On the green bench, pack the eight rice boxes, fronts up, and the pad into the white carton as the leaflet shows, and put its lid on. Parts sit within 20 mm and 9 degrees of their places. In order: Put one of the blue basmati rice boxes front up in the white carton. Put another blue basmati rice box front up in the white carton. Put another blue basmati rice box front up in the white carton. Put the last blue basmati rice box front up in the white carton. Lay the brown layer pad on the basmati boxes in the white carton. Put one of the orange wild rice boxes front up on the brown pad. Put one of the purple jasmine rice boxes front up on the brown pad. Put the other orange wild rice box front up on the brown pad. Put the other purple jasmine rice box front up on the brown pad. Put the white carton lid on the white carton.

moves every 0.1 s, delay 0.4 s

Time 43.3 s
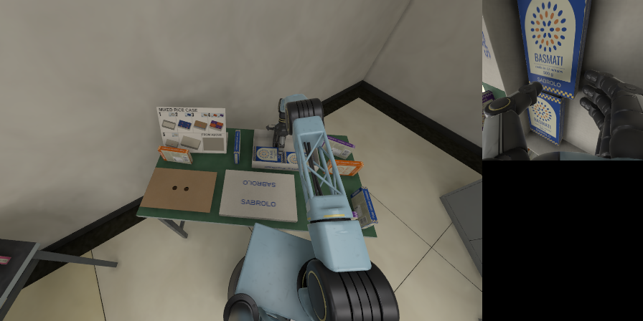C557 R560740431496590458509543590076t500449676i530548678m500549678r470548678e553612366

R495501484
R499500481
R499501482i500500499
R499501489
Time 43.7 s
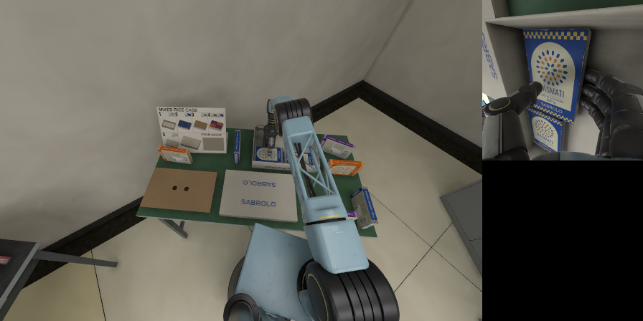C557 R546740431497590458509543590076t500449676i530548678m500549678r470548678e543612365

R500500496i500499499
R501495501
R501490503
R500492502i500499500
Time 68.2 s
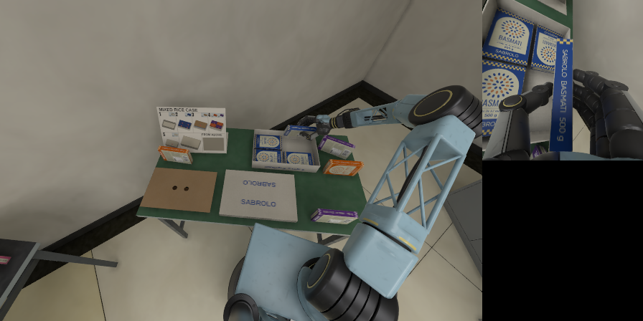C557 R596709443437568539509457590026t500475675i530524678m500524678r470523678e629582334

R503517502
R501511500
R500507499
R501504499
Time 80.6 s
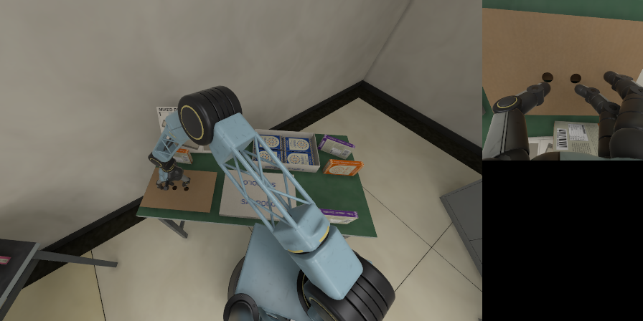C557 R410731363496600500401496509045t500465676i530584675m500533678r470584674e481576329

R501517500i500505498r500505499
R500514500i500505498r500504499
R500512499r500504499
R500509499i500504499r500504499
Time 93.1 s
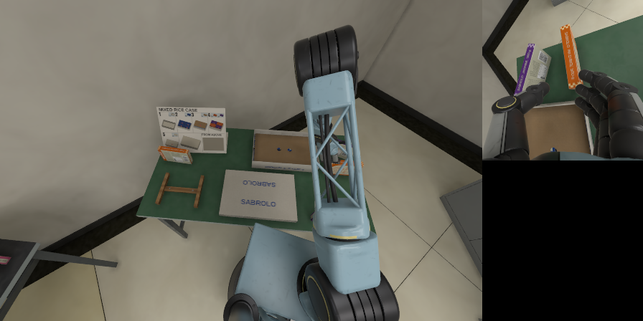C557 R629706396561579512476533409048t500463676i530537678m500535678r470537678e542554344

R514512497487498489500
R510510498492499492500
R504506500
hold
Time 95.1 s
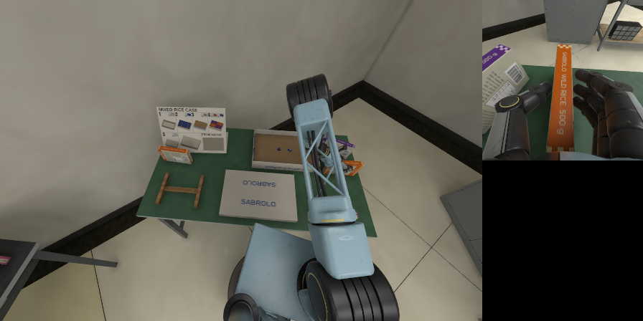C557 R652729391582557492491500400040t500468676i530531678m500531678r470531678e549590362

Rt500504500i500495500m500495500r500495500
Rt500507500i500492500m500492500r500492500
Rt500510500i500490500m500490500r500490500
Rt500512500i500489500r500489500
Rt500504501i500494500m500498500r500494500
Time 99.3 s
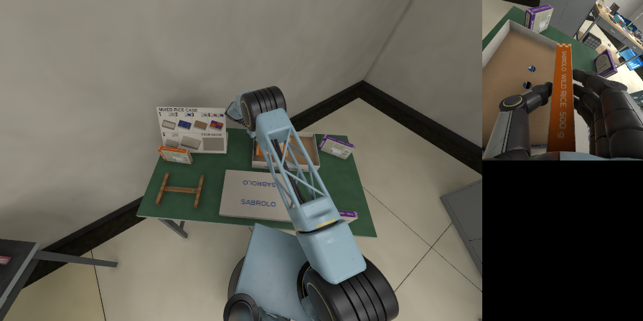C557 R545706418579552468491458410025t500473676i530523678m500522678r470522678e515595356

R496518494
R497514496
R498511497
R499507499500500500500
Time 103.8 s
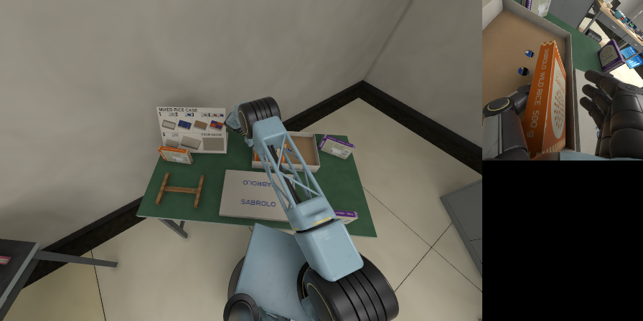C557 R543721414579552467491457410078t500447676i530548678m500548678r470548678e513605357

R504499507503512524500t500501500
R504500507503512524500
R505500507502511525500t500500499
R505501507502511525500
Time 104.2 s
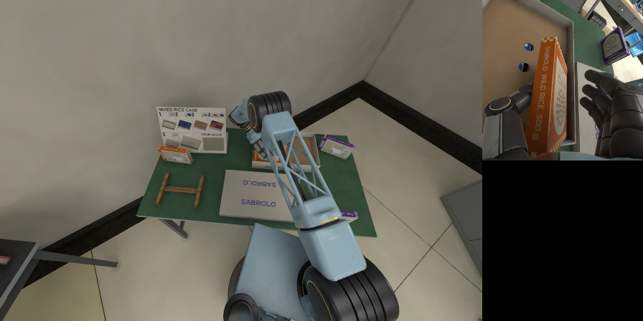C557 R543721415565566462491457410076t500450676i530548678m500549678r470548678e523599359

R505503508503512525500t500499500
R505505509503512525500t500499500
R504509510502509519500
R503516510501504510500
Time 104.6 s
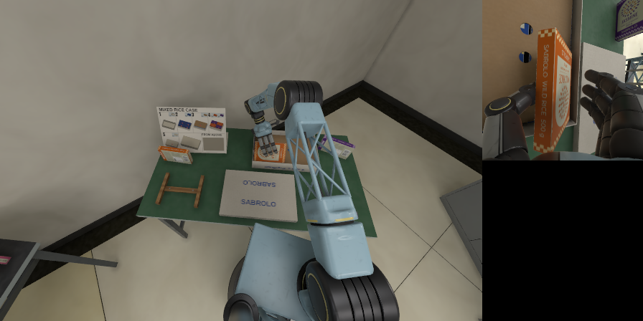C557 R544721417538582457491457410075t500450676i530548678m500549678r470548678e544591362

R500520511
R500521512
R501517511
R501510509
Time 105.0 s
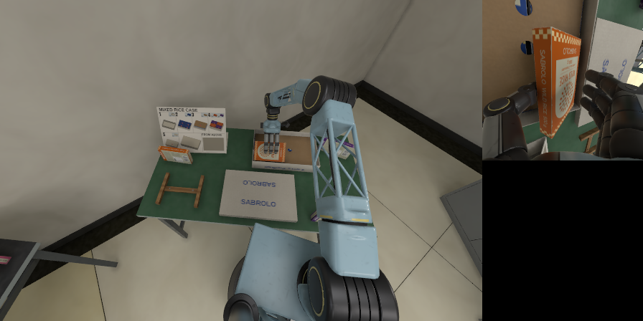C557 R544723422499591458491458410077t500448676i530548678m500549678r470548678e565591362

R500504508
R501501509
R501501508
R501501505
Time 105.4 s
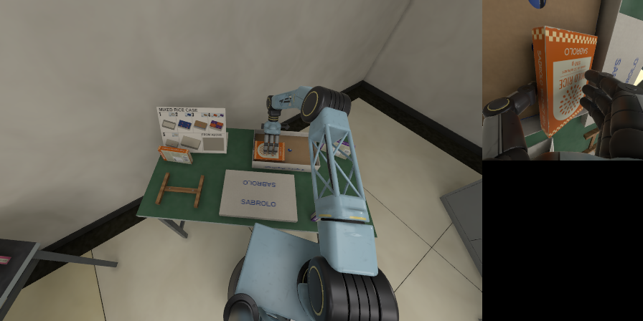C557 R545731427496590457492457410078t500447676i530548678m500549678r470548678e566602364

R500501496t500501500
R499500486t500502500
R499500480
R498501478
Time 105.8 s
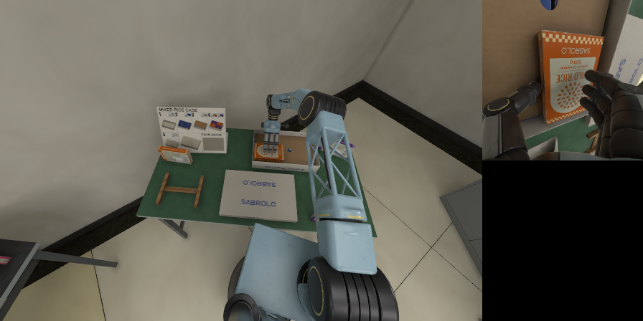C557 R545731431496591458492458410078t500447676i530548678m500549678r470548678e565606365

R498501484e500484497
R499500493t500503500e496490498
R500497500t500504500e498495499
R500492503
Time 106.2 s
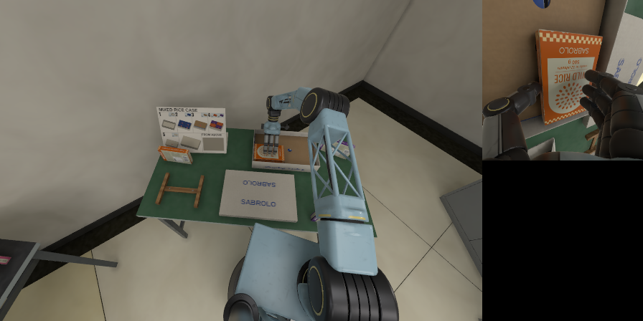C557 R545732426496591458492458410078t500447676i530548678m500549678r470548678e566601364

R501491503
Rt500503500
Rt500501500
hold
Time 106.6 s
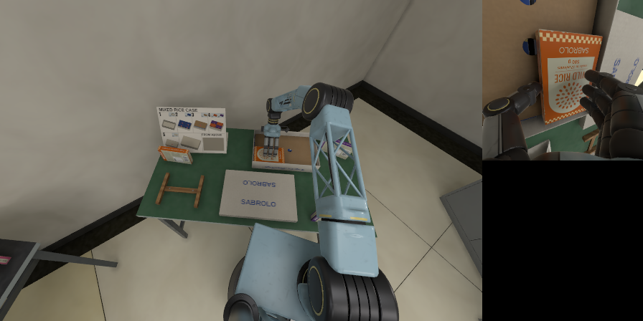C557 R545731422496591458492458410077t500448676i530548678m500549678r470548678e566597363

Rt500501500r500499500
R504496495504500499500t500504500i500496500m500496500r500496500e508482495
R510489487510500498500t500501500i500493500m500493500r500493500e521458486
R514482480514500498500i500490500m500490500r500490500e529443478
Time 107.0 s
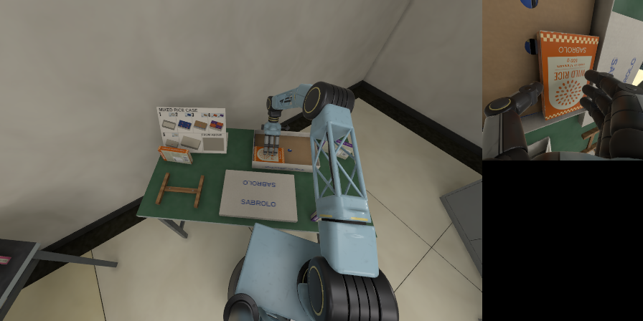C557 R545729423496591458492458410075t500450676i530548678m500549678r470548678e566596363

R516481476516500498500i500499500m500499500r500500499e530442474
R516483476517500497500t500508499i500498499m500498499r500498499e527444471
R517485474517499497500t500501500i500499500m500499500r500499500e522448470
R518484472517499496500t500503500i500495500m500495500r500495500e516450468
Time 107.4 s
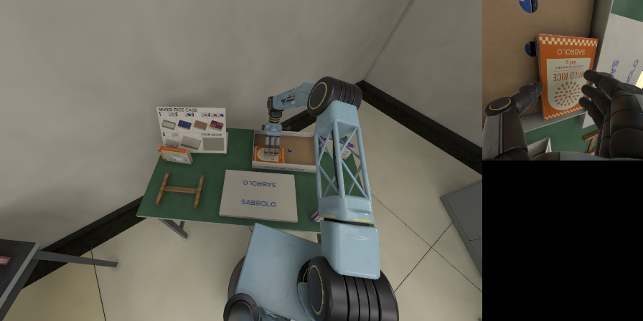C557 R547727421498593464491464407072t500451676i530545678m500546678r470545678e570588360

R519484470517500496500t500504500e508452467
R519485470517500496500t500505500i500495500m500495500r500495500e492452468
R514488476513499497500t500505500r500497500e482462476
R508493485507499498500t500505500
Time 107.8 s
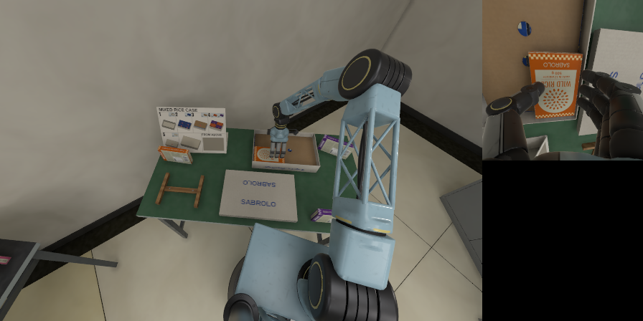C557 R554720411502599488491488401063t500455675i530541678m500541678r470541678e581565349

R505498493503500499500t500505500
R505499495502501499500t500507499i500496499m500496499r500496499
R505498494502501498500t500500501i500499500m500499500r500500501
R503498493502500498500t500500501i500501500m500501500r500501500e490491494
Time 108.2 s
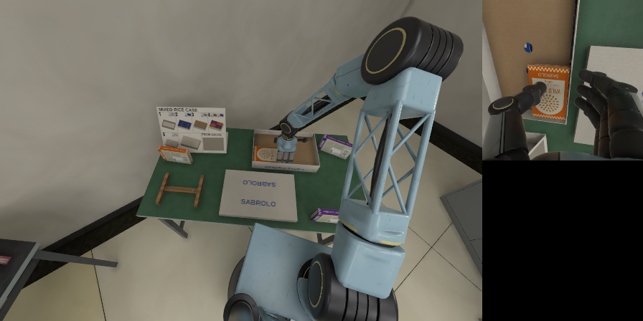C557 R561713401507599510491511401056t500457676i530536678m500537678r470536678e578547337

R503499494502500499500i500502501m500501501r500501501e493492494
R505499494503500499500t500501500m500501500e490492494
R504498494503500499500
R503498494503500499500
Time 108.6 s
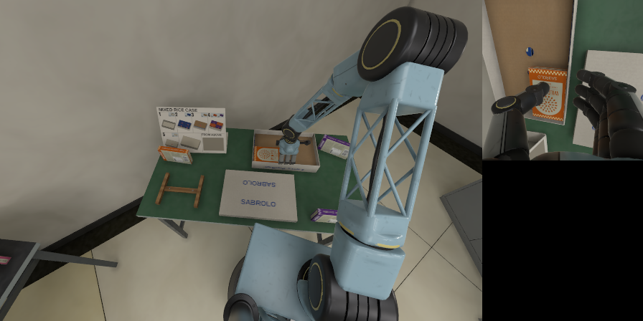C557 R563712397509598517491518402047t500463675i530533678m500534678r470534678e573543335

R504499493502500499500e484492494
R504499494503500498500e481492495
R505498494503500498500e477492495
R504498493502500499500e477493494
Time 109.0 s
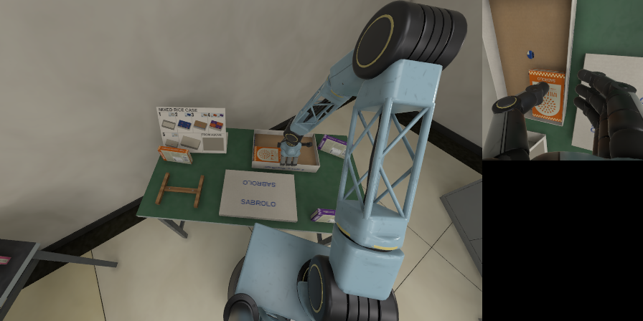C557 R565710395511597521492522403049t500462676i530535678m500535678r470535678e569540333

R503501489501500499500e501495494
R504502487e530497495
R506499492503500499500e546497494
R507495493505500498500e547497490
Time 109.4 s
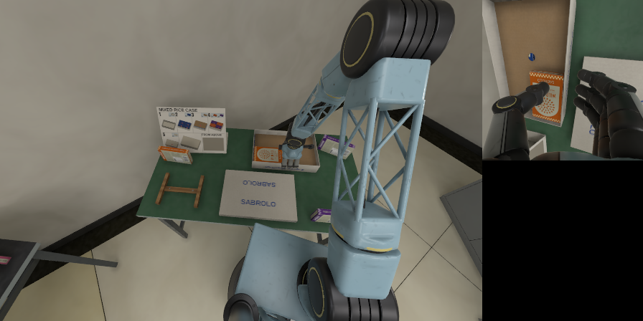C557 R567710393512596525492526404049t500463676i530535678m500535678r470535678e559537332

R509493487506500497500e539495487
R512492480506500496500
R514492477507500496500
R515493475507500495500
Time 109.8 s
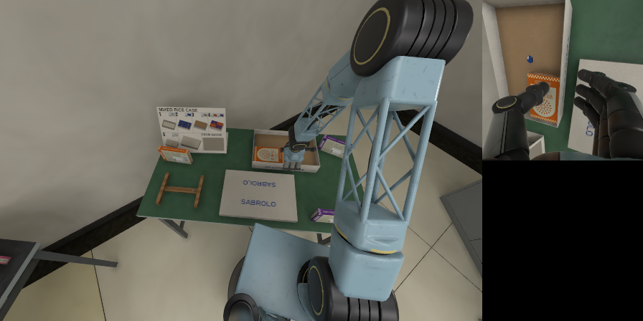C557 R568709389514596526492527404049t500463676i530535678m500535678r470535678e568536330

R521491464504501493500
R527489452501502489500
R529490446495503486500
R529493446488505485500
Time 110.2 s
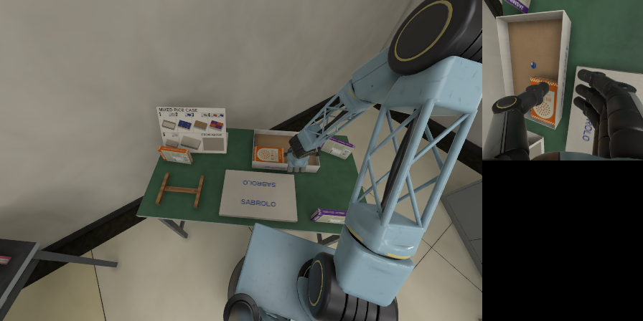C557 R573705382519591536494537407049t500463676i530535678m500535678r470535678e582534325

R525498450483506484500e466492499
R522501454481507484500e470501508
R521506455480507482500e474512519
R522511454480507480500e478525532
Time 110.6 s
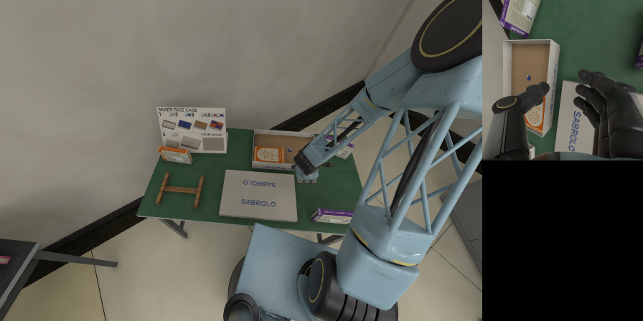C557 R584700364533587537498539408049t500463676i530535678m500535678r470535678e582529319

R520516454483507480500
R518518459488505481500
R517520464492503482500
R515521470496502484500
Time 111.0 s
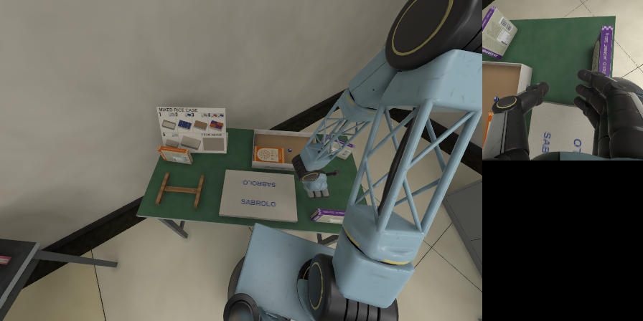C557 R594700343554583512496516401049t500463676i530535678m500535678r470535678e571529322

R512520478499501488500e473545533
R507512488500500493500e478526518
Re489508504
R500502499
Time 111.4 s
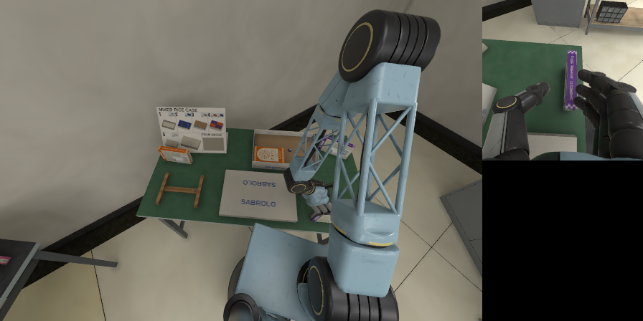C557 R603706324574566494492500400049t500463676i530535678m500535678r470535678e564547340

hold
hold
R507513500t500501500i500499500r500498500
R514524499r500499500
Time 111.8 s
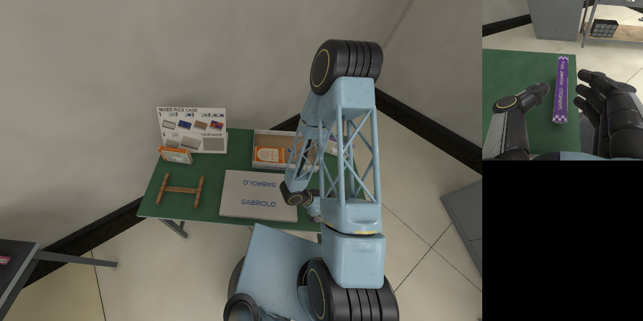C557 R607711318581558493491501400049t500463676i530535678m500535678r470535678e557560348

R517530499t500505499i500497499m500498500r500497499
R516529499t500502500i500498500m500499501r500498500
R514526498500500500500i500499500m500499500
R513523499t500505499i500497500m500497500r500497500
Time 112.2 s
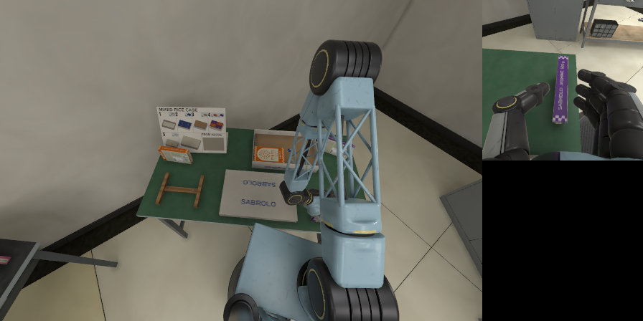C557 R607712319582557493491500400049t500463676i530535678m500535678r470534678e558561350

R510518499t500501500i500499500m500498500r500500499
R508514499r500501500
R504508499
Rt500499500
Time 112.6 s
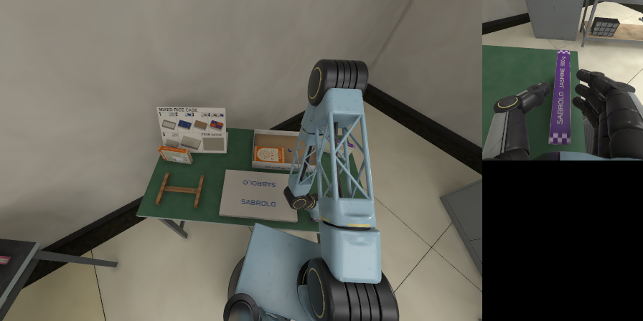C557 R614724318582557492491500400046t500465676i530533678m500534678r470532678e561575357

Rt500499500
hold
Rt500502500i500498500m500498500r500498500
Rt500505500i500495500m500494500r500494500
